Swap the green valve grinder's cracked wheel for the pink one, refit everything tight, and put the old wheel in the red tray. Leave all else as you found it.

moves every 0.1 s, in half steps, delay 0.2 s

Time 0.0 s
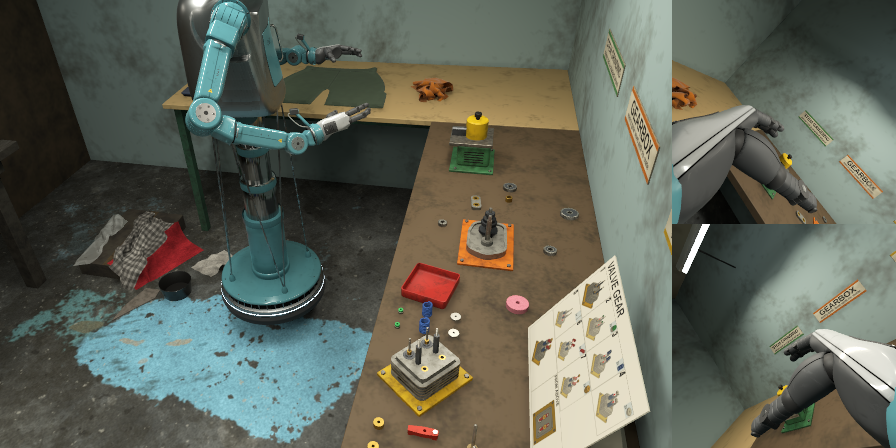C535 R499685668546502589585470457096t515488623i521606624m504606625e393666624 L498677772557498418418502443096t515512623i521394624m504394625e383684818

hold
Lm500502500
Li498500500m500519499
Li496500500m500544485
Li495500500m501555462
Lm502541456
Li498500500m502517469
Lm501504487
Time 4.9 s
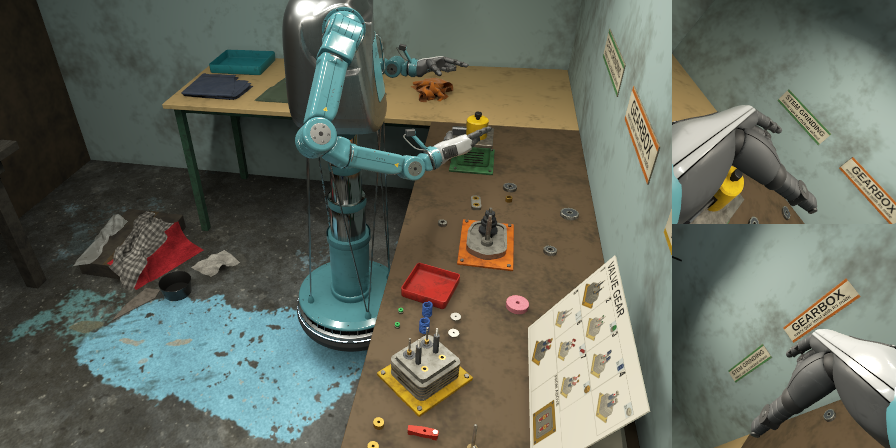C535 R584685620551502586582470452072t515488623i516605624m506544574e475666583 L589677725552498414414502448072t515512623i516395624m506456575e476684777

R558526429483528521500t500516503i500484503m500500499 L544490423510518518500t500489501i500512501
R568530405480536528500t500503500i500497500m500499500 L552484406518522522500t500489500i499513495
R564530388482542530500t500506501i500493501 L546476401526524523500t500490494i499513487e626524474
R554526380484546530500t501521500i501479500m500500498 L537472406530522523500t500488486i501513483e636512482
R543522376487548531500t500499499i500503499m500500501 L529470419534518521500t500489484i501509488e643498489
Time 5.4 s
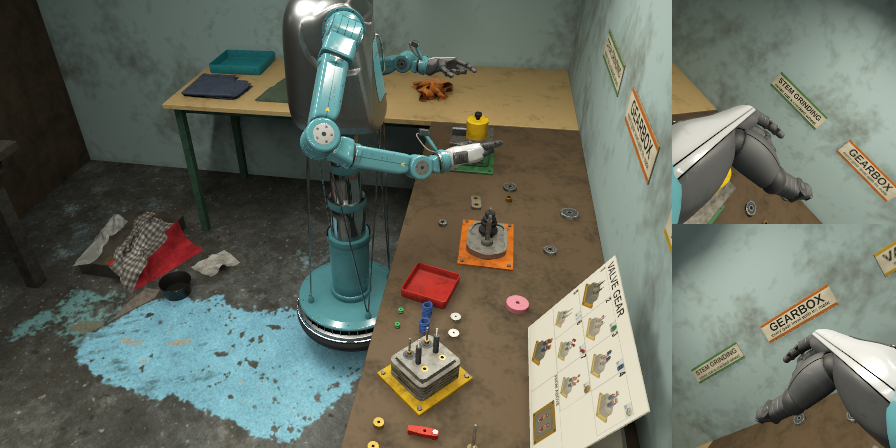C535 R597691603566522572575476438054t515499625i516593626m506543574e480667582 L598675708539512409409495460048t515498624i515413623m506456575e498691771

R531518372490550528500i499510499m500500501 L522468434539514517500t500493489i501503494e640486481
R517514367493552529500 L516466450545508515500t500495494i500502499e638470482
R505512366496554529500 L509462464548502513500t501493497i501505498m500500498e638454485
R489508367499556527500 L506458484550496509500t500499499i500501500m500500499e636440489
R475508369502558528500t500499500e531522517 L503458501549492508500t500500499e625430487
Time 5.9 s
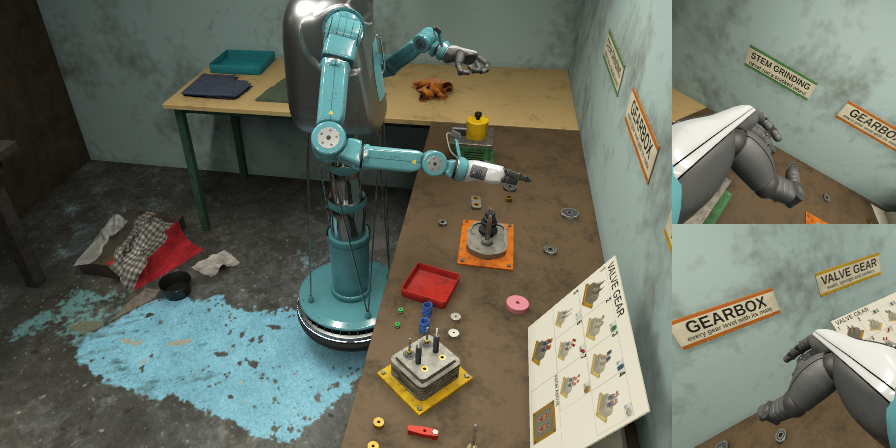C535 R606697572580544541551485415053t515500624i515595626m506543574e484671585 L604669690524544413405491469029t516484608i516424607m506456575e527689768

R460508372507562527500e532514512 L501462512542490505500t500501500m500500501e600432490
R449506380508562526500 L499470513531490503500e573442493
R447506405510552522500 L500482510517494500500e539466497
R455504434509540516500 Le514488500
R473502465504522509500
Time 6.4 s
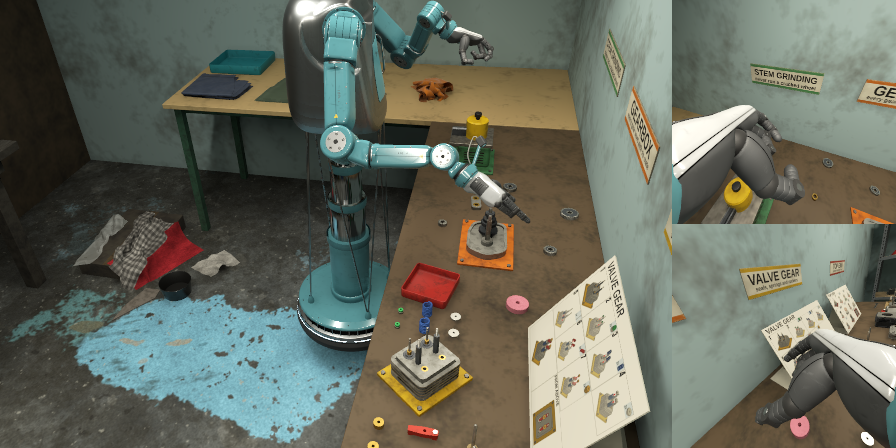C535 R598700537577563501505496400056t515498624i515596626m506543574e492675588 L604660691526574438408499460026t516482607i516425607m506456574e555673765

R490502490501508504500
R499500498
hold
hold
R500502500e505508507 L500502500
